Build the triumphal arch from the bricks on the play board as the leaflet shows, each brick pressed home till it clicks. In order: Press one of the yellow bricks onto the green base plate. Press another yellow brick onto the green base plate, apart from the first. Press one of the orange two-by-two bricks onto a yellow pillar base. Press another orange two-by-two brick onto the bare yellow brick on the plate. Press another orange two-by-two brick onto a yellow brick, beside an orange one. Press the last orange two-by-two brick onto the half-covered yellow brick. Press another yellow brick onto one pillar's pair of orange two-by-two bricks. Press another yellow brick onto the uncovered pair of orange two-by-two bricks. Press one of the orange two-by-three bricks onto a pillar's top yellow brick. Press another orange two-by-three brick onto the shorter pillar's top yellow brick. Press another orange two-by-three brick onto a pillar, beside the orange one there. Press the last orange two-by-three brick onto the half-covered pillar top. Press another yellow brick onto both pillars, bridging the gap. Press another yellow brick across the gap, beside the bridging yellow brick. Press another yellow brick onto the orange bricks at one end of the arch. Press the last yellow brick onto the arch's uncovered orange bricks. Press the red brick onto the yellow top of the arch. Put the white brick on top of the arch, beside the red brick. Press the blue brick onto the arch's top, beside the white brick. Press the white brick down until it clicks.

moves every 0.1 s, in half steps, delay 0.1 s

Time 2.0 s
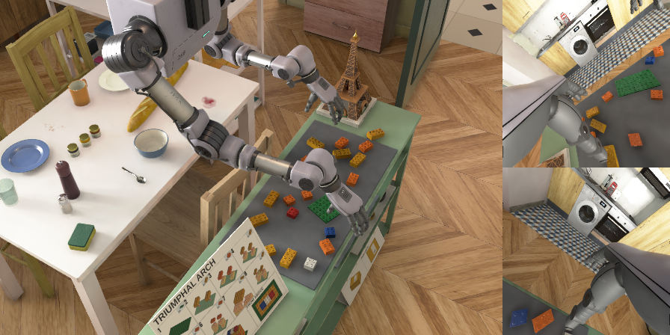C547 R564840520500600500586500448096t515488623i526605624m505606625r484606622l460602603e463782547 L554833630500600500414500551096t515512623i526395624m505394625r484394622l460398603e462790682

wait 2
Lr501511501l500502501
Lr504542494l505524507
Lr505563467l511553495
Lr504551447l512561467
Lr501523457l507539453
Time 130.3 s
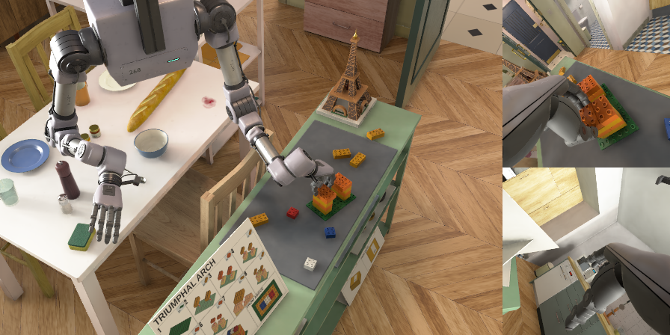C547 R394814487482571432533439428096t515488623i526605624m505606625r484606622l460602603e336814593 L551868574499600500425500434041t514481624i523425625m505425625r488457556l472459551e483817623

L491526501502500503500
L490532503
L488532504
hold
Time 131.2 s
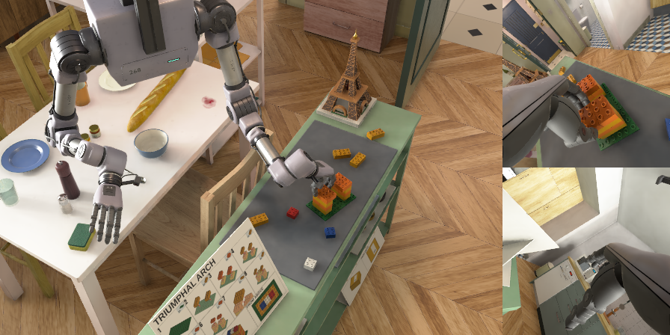C547 R394814487482571432533439427096t515488623i526605624m505606625r484606622l460602603e336814593 L551869574499600501425500434043t514483624i523425625m505425625r488457556l472459551e484817622

L500498500i500499500
L500496500t501500500m500499500
L500490500t500504500i500496500m500496500
L502484499t501508500i501491500m500491500r500502504l500502504
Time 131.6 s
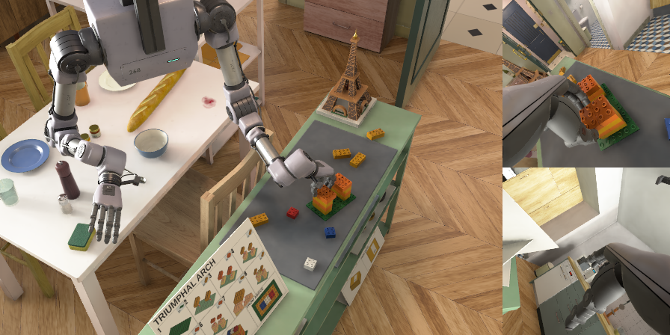C547 R394814487482571432533439428096t515488623i526605624m505606625r484606622l460602603e336814593 L551868574499600501425500434046t514485624i523423625m505423625r488457556l472459551e484817622

L500476500t501508500i501491500m500491500r500501505l501503505
L500468500499500498500t501504500i501495500m500495500r500501505l500501505
L500466500i500499500m500499500r500501505l500501505
L500468500t500499500i500501500m500501500r500501505
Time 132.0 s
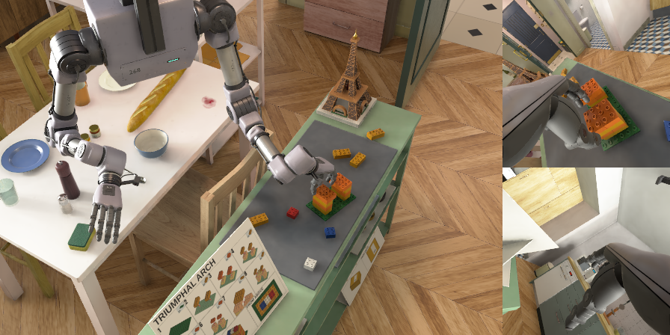C547 R394814487482571432533439428096t515488623i526605624m505606625r484606622l460602603e336814593 L551863574500600501425500434063t515492624i524414625m505414625r488458560l473462555e484817623

L500480500r500501504l500501503
Li500501500
hold
hold
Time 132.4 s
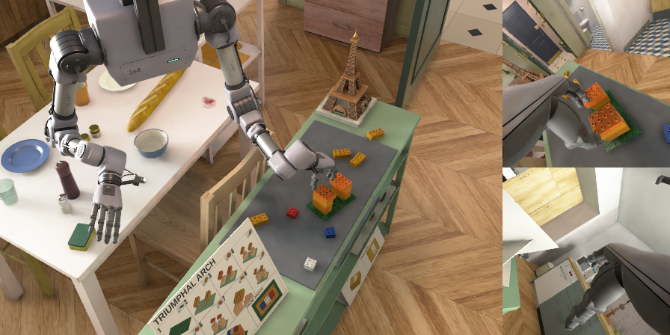C547 R394814487482571432533439428096t515488623i526605624m505606625r484606622l460602603e336814593 L551859574500600501425500434061t515491624i524415625m505415625r489460566l473462559e484817623

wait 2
L505504514499504498500t500503500i500497500m500497500
L512506531497508500500t500507500i501493500m500493500
L521510554500514500500t500509500i501491500m500491500
L530512570500518500500
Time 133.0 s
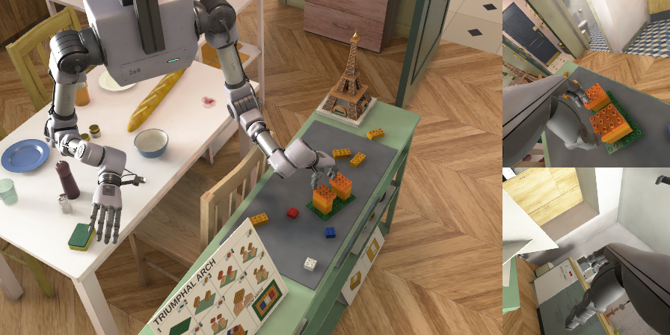C547 R394814487482571432533439428096t515488623i526605624m505606625r484606622l460602603e336814593 L552860577500600500423500436066t515494624i524412625m505412625r489460566l473462559e485817627

L535518583500522500500
L538520591500524500500
L539522593500524500500
L538526595500526500500
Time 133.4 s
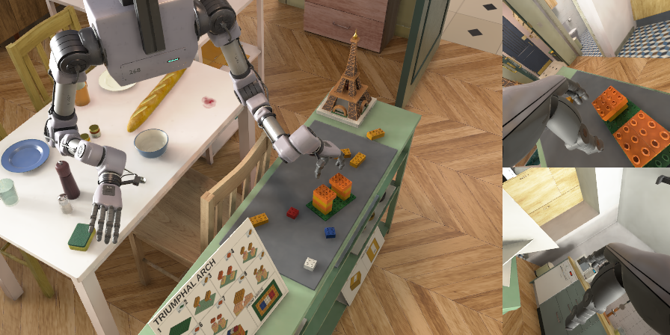C547 R394814487482571432533439428096t515488623i526605624m505606625r484606622l460602603e335814593 L560864595500600500413500450079t515500624i525406625m505406625r489460566l473462559e493813654

L537528594500526500500
L538528591500524500500
L539530593500524500500
L539530593500524500500
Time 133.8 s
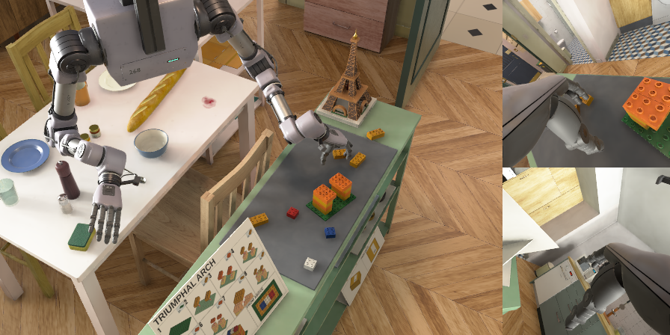C547 R394814487482571432533439428096t515488623i526605624m505606625r484606622l460602603e335814593 L569870615500600500405500467080t515500624i525406625m505406625r489460566l473462559e502800677

L533530584500522500500
L528528571498518501500
L522530551498514501500
L514528534499510498500
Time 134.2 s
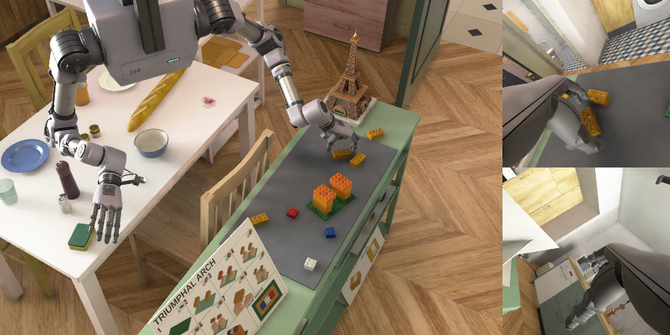C547 R394814487482571432533439427096t515488623i526605624m505606625r484606622l460602603e335814593 L575875630499600500402499481080t515500624i525406625m505406625r489460566l473462559e507790686

L506522515
L502514506
hold
hold
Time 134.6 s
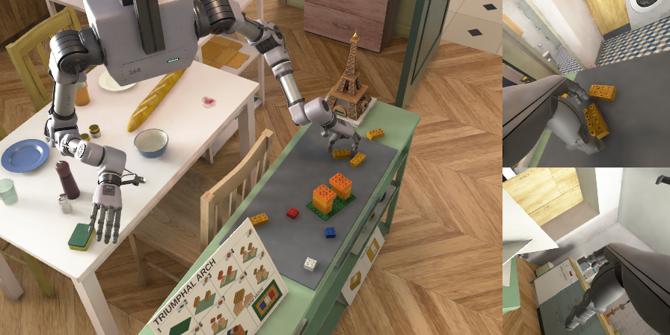C547 R394814487482571432533439428096t515488623i526605624m505606625r484606622l460602603e336814593 L577880635500600500401500485080t515500624i525406625m505406625r489460566l473462559e506790686

hold
L499508498t500498500i500503500m500502500
L502516499t500494500i499506500m500506500
L500518500i499506500
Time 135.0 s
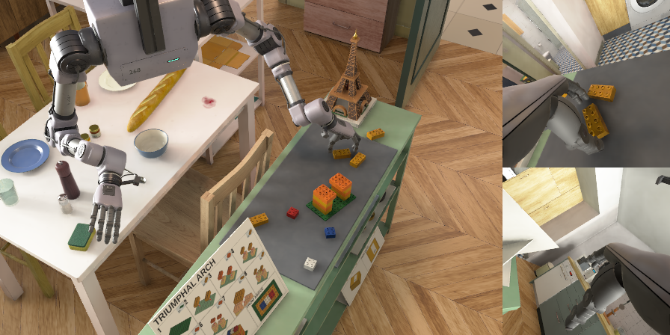C547 R394814487482571432533439428096t515488623i526605624m505606625r484606622l460602603e336814593 L577882635500600500401500485075t515498624i525409625m505408625r489460566l473462559e505792685

L500516500t500494500i499506500m500505500
L500512500t500495500i499506500m500505500
L500508500t500495500i499506500m500505500
Lt500495500i499506500m500505500
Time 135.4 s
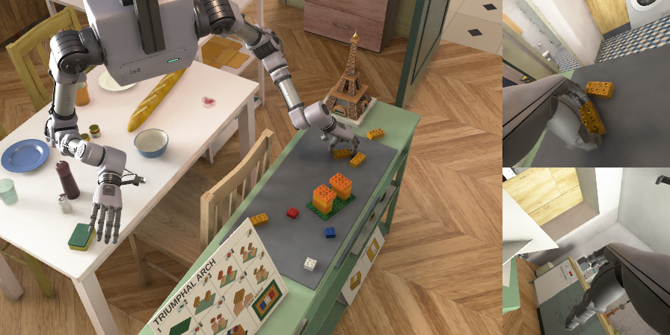C547 R394814487482571432533439428096t515488623i526605624m505606625r484606622l460602603e336814593 L577884635500600500401500485063t515493624i524415625m505414625r489460566l473462559e504794684

Lt500500501i500500501m500505500
Lt500492500i500504500m500503500
Lt502474497i499513499m500510498r500500498l500500498
Lt503457490i498521497m500518496r500500497
L499494498t504453487i498523496m500521495l500500497
L496474488500498500500t505453486i498525495m500523494r500500497
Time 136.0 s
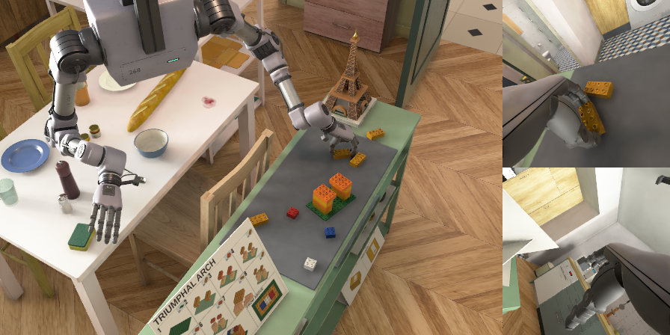C547 R394814487482571432533439428096t515488623i526605624m505606625r484606622l460602603e336814593 L577884635500600500401500485058t514490624i524417626m505417625r489459563l473462558e504794683

L491456474500492500500r500500497l500500498
L486448456501486502500i498526495l500500498
L480448441501482502500r500500497l500500498
L477452426500478500500
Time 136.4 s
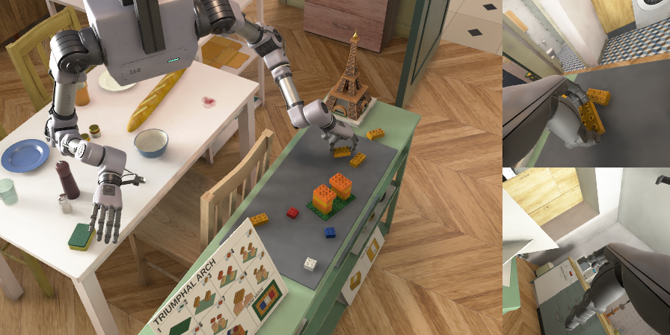C547 R394814487482571432533439428096t515488623i526605624m505606625r484606622l460602603e336814593 L575875628500600500402500478057t514489625i524417625m505417625r489459560l473462555e506792684

L474454418500476500500r500499497l500499498
L471458415500476500500
L472462417501476502500
L472468419501474502500r500499499l500499498
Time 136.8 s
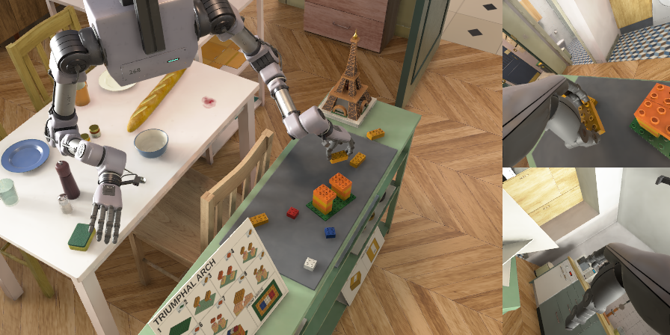C547 R394814487482571432533439428096t515488623i526605624m505606625r484606622l460602603e336814593 L569866611500600500408500462057t514489625i524417625m505417625r488459557l473462553e503802673

L472470417500474500500
L474478418500476500500
L474486418500476500500
L474494425502478499500
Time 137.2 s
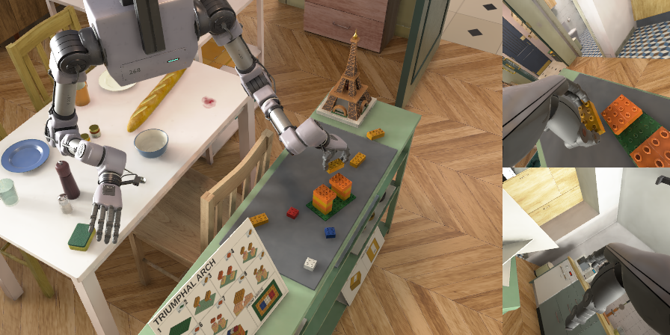C547 R394814487482571432533439428096t515488623i526605624m505606625r484606622l460602603e336814593 L563860594500600499416500445057t514489625i524417625m505417625r488458556l472461551e496813651

L478500435502480499500
L485506454500486500500
L491510470500490500500
L495510486t507454486r500499499l500499500
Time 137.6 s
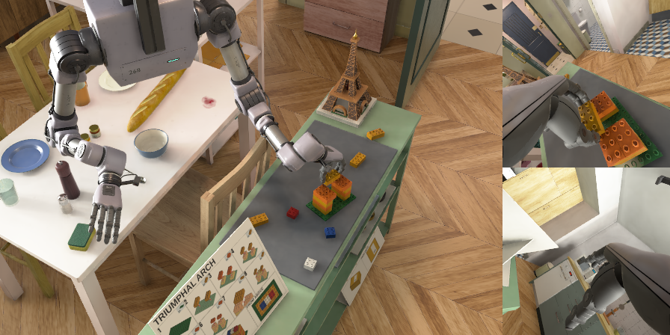C547 R394814487482571432533439428096t515488623i526605624m505606625r484606622l460602603e336814593 L559861581500600500425500434057t514489625i524417625m505417625r488458556l472461551e490816630

L498508497
hold
L501502502
hold
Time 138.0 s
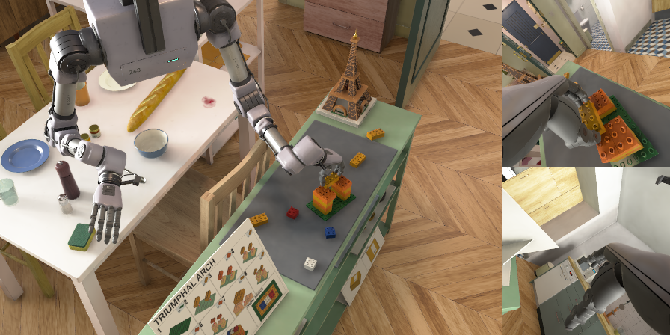C547 R394814487482571432533439428096t515488623i526605624m505606625r484606622l460602603e336814593 L559862581500600500425500434057t515489625i524417625m505417625r488457555l472460551e490816629

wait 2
L500502497498500501500
L500506497
L500506497
L499506498
L498504501
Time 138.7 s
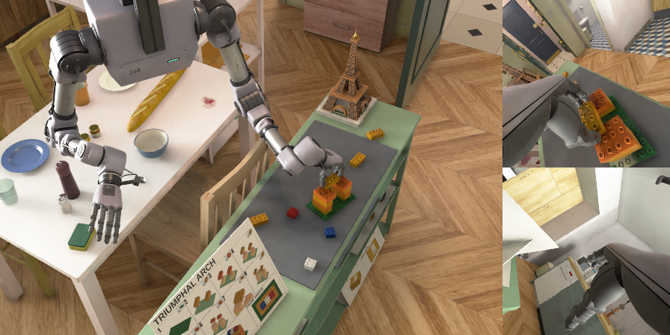C547 R394814487482571432533439428096t515488623i526605624m505606625r484606622l460602603e336814593 L559863580500600500425500434057t515489625i524417625m505417625r488457555l472460551e490816629

L497502502
L496502501
L498502497
L499502496
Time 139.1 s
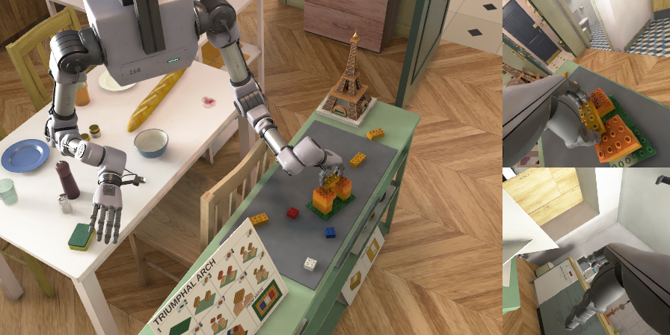C547 R394814487482571432533439428096t515488623i526605624m505606625r484606622l460602603e336814593 L559863580500600499425500434057t516489625i524417625m505417625r488457555l472460551e490816629

L502502496
L504502499
L502502503498502501500
L500502503
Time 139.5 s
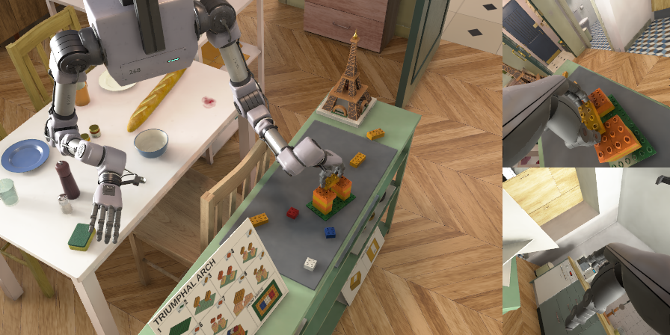C547 R394814487482571432533439428096t515488623i526605624m505606625r484606622l460602603e336814593 L559863580500600500425500434057t515489625i524417625m505417625r488457555l472460551e490816629

L497502502
L497506500
L497512500t503454485
L494518499500500503500
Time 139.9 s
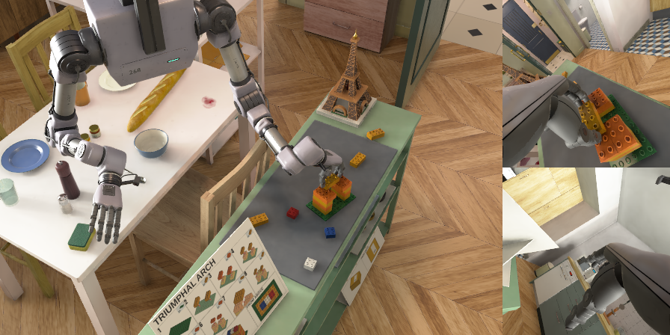C547 R394814487482571432533439428096t515488623i526605624m505606625r484606622l460602603e336814593 L559863580500600499424499434057t516489625i524417625m505418625r488457555l472460551e490816630

L493524500
L491526501501500504500
L490532503
hold
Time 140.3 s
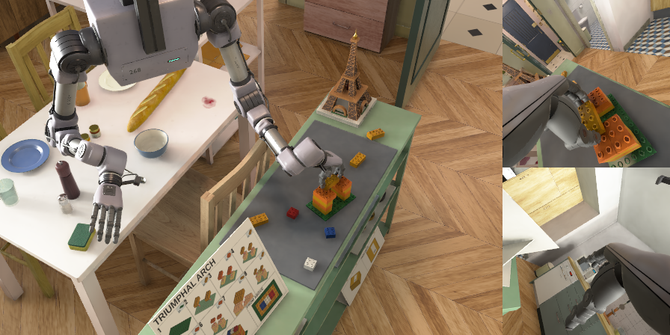C547 R394814487482571432532439428096t515488623i526605624m505606625r484606622l460602603e336814593 L559864580499600499425499434057t515490624i524418625m505418624r488457555l472460551e490816629

L487530502
hold
hold
L493514500500500503500t502475497i499512499m500511499
L498502501500500500500t500501500i500501500m500501500
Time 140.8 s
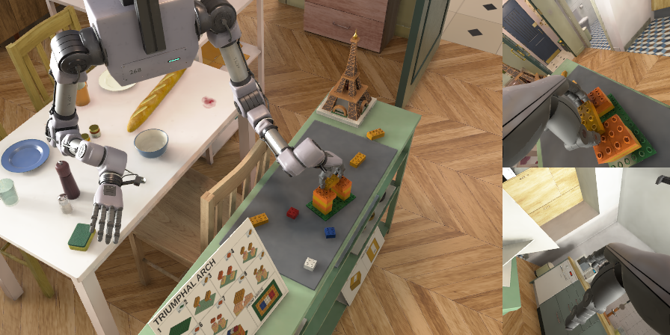C547 R394814487482571432532439428096t515488623i526605624m505606625r484606622l460602603e336814593 L559864580499600499425499434057t515490624i524418625m505418624r488457555l472460551e490816629

L500500500i500499500m500500499
L500500500m500500499
L499498498t500499500i500499500m500499500
L499496498t500500499
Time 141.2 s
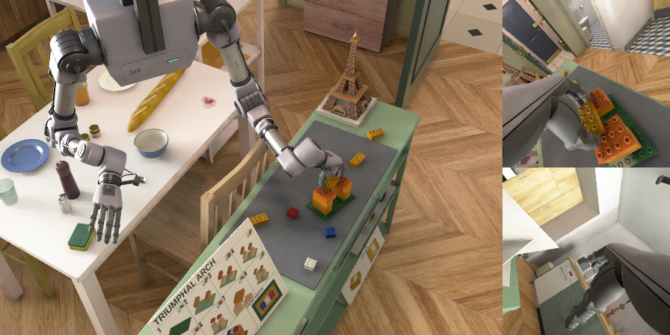C547 R394814487482571432533439428096t515488623i526605624m505606625r484606622l460602603e336814593 L559864580500600499425499434062t515493624i524416625m505416624r488457555l472460551e490816629

L500490500t500504500i500496500m500496501r500500501
L500486500t500508500i501492500m500491501r500502505l500501504
L500484500t500508500i501489500m500488501r500501505l501502505
L501486502t500506500i501491500m500490500r500501505l501502506
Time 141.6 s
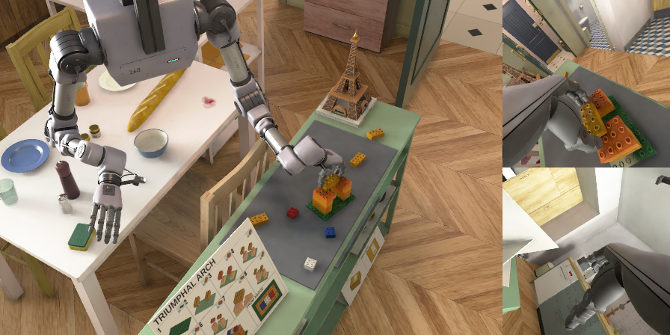C547 R394814487482571432533439428096t515488623i526605624m505606625r484606622l460602603e336814593 L559862580499600499425499434073t515498624i524410625m505410625r488458558l472461553e490816629

L508484511t500502500i500496500m500496500r500501505l500501504
L516482523500498500500i500501500m500501500r500501505l500501503
L527482537500496500500r500501504
L536486550500494500500m500502500r500501502l500500501
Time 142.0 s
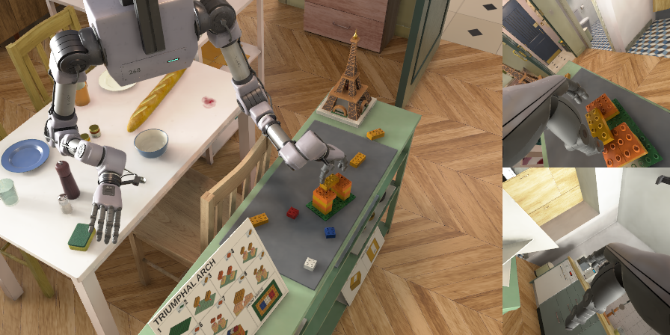C547 R394814487482571432533439428096t515488623i526605624m505606625r484606622l460602603e336814593 L561858583499600499426499433082t515501624i525405625m505404625r489459565l473462559e493815632

L544492562500492500500
L548500567500492500500
L549514568502494499500
L548526571502494499500
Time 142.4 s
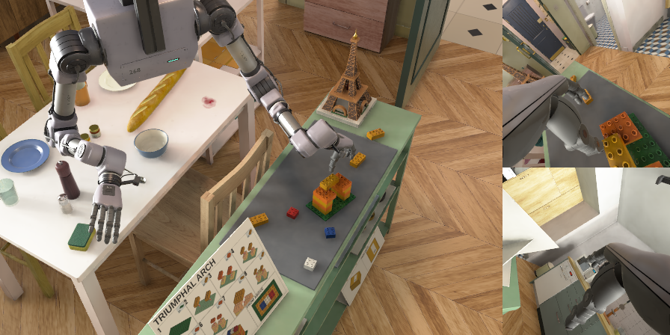C547 R394814487482571432533439428096t515488623i526605624m505606625r484606622l460602603e335814593 L570857597500600499429499429081t515501624i525406625m505405625r489460566l473462559e502812643

L547536570500492500500
L549544568500492500500
L549548568500492500500
L547550570500492500500
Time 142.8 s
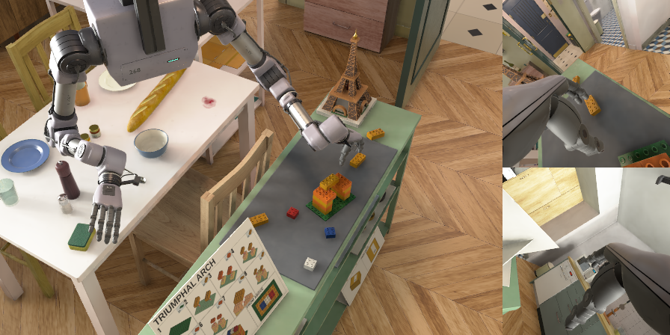C547 R394814487482571432533439428096t515488623i526605624m505606625r484606622l460602603e335814593 L582867613499600499434499425081t515501624i525406625m505405625r489460566l473462559e510805655

L544550565502494499500
L537548555502494499500
L528542539
L517532524499498498500
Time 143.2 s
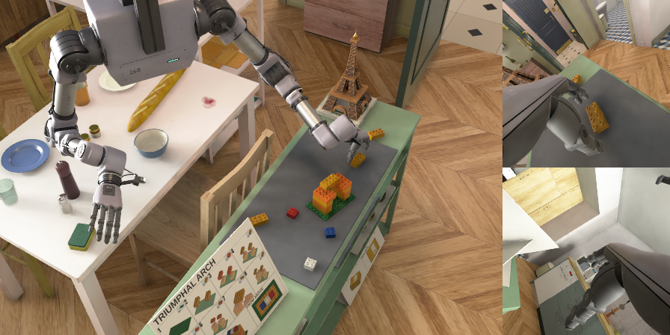C547 R394814487482571432533439428096t515488623i526605624m505606625r484606622l460602603e336814593 L589876624499600500437500422081t515501624i525406625m505405625r489460566l473462559e513803656

L508522511
L501514504
L500506500
hold
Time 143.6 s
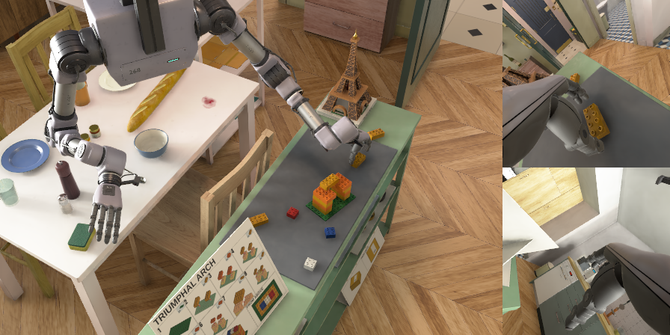C547 R394814487482571432533439428096t515488623i526605624m505606625r484606622l460602603e336814593 L591880626500600500437500422081t515501624i525406625m505405625r489460566l473462559e513804654

hold
L499508498t500496500i500502500m500502500
L499516498t500492500i499506500m500505500
L499518498m500505500
L500516500t500493500i499506500m500505500
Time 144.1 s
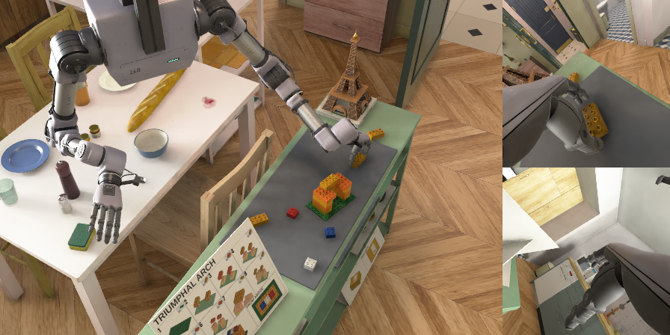C547 R394814487482571432533439428096t515488623i526605624m505606625r484606622l460602603e336814593 L591882626500600500437500422075t515498624i525408625m505407625r489460566l473462559e512805652

L500512500t500493500i499506500m500505500
L500506500i499505500m500505500
L500502500t500494500i499505500m500505500
Lt501500500i500501500m500505500
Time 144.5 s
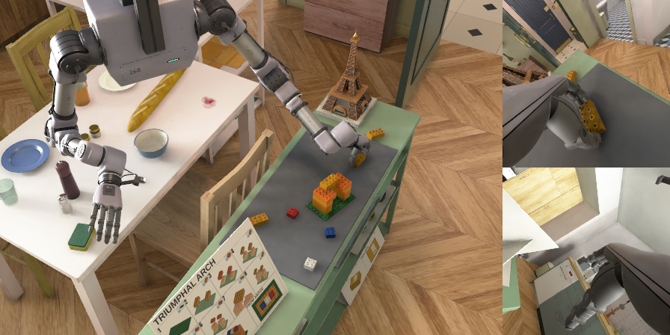C547 R394814487482571432533439428096t515488623i526605624m505606625r484606622l460602603e336814593 L591884626500600500437500422062t514491624i524414625m505414625r489460566l473462559e512805650

Lt501484499i499508500m500507499r500500499l500500499
Lt503466494i499516499m500514497r500500497l500500497
L500498500t504453487i498523497m500521495
L499494498r500500497
L495476489t505454486i498525496m500523494r500500497l500500498
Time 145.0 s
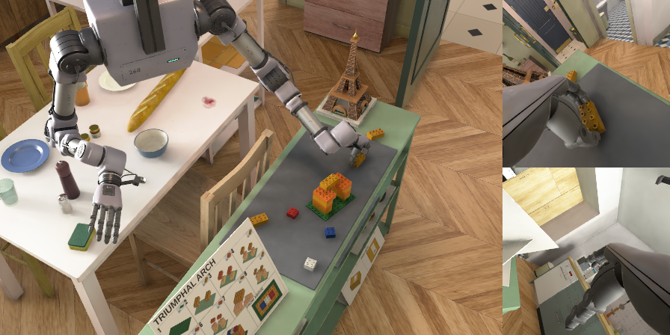C547 R394814487482571432533439428096t515488623i526605624m505606625r484606622l460602603e336814593 L591884626500600500437500422057t514488624i524416625m505416625r489460563l473462556e512805650

L487458475500502500500l500500498
L480448458500504500500r500500497l500500498
L471444442501506502500t506454485r500499497l500499498
L465442430501506502500
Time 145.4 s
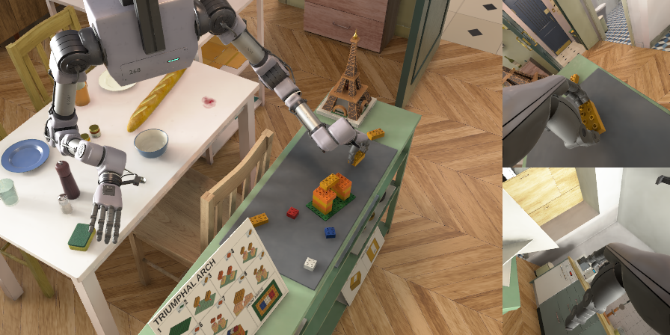C547 R394814487482571432533439428096t515488623i526605624m505606625r484606622l460602603e336814593 L588875620500600500436500423057t514488624i524416625m505416625r489460560l473462554e511805653

L460440423500506500500r500499498l500499498
L460444423500508500500
L460448423500508500500i498526496r500499498l500499498
L460452420501506502500
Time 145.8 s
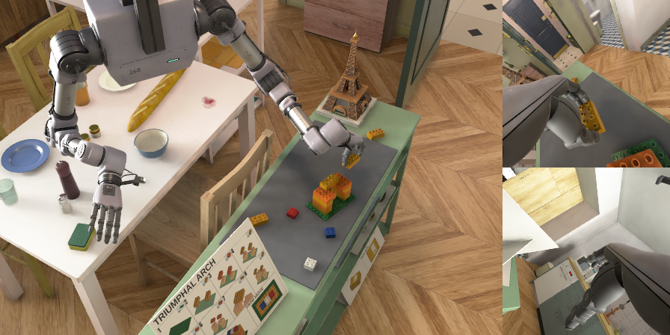C547 R394814487482571432533439428096t515488623i526605624m505606625r484606622l460602603e336814593 L579863604500600500432500427057t514488624i524416625m505415625r488459557l473461552e508807649

L460460420501506502500
L459470419500506500500
L459482421498508501500
L465494430
